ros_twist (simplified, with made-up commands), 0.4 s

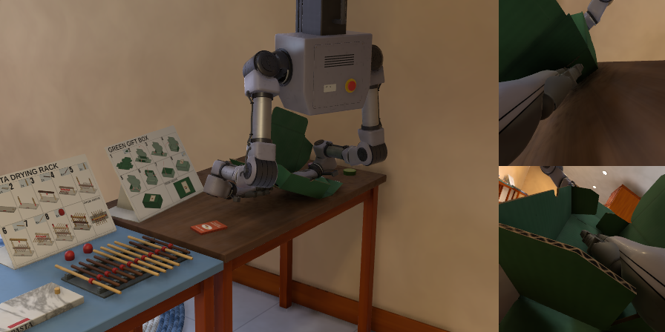R 261 -88 804, -17 50 -85, -2 86 51, 29, tips 56 104 75, 30 143 97, 5 152 103, -20 143 99, -44 122 85. L 224 133 815, 9 -46 -89, -19 87 -47, 29, tips 56 -104 74, 30 -143 97, 5 -153 103, -20 -145 97, -44 -122 85. Base. Camera -1866 1445 1707, 82 -50 -28, -53 -85 0

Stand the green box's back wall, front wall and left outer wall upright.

right_twist: {linear: {x: 0.000, y: 0.000, z: -0.016}, angular: {x: -0.23, y: -0.05, z: 0.02}}
right_gripper: {position: 0.028}
right_thumb: {thumb_x: 0.000, thumb_y: 0.000, thumb_z: 0.000}
right_index: {index_x: 0.000, index_y: 0.000, index_z: 0.000}
right_middle: {middle_x: 0.000, middle_y: 0.002, middle_z: -0.002}
right_ring: {ring_x: 0.000, ring_y: 0.003, ring_z: -0.003}
right_little: {little_x: 0.000, little_y: 0.000, little_z: 0.000}
left_twist: {linear: {x: -0.029, y: 0.120, z: -0.010}, angular: {x: 0.17, y: 0.02, z: -0.03}}
left_gripper: {position: 0.029}
left_thumb: {thumb_x: 0.000, thumb_y: 0.000, thumb_z: 0.000}
left_index: {index_x: 0.000, index_y: 0.000, index_z: 0.000}
left_middle: {middle_x: 0.000, middle_y: -0.004, middle_z: -0.004}
left_ring: {ring_x: 0.000, ring_y: 0.000, ring_z: 0.000}
left_little: {little_x: 0.000, little_y: 0.000, little_z: 0.000}
cmd_vel: {linear: {x: 0.000, y: 0.000}, angular: {z: 0.000}}
